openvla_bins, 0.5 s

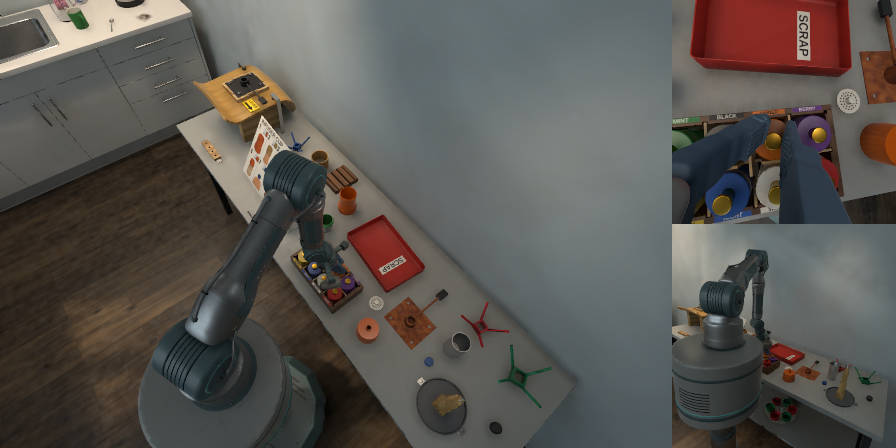R 21 170 1271, 36 40 84, 28 82 -50, 19. Base. Camera 2090, 2 -53 -85

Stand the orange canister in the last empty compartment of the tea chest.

127 131 132 128 128 128 82 128 128 128
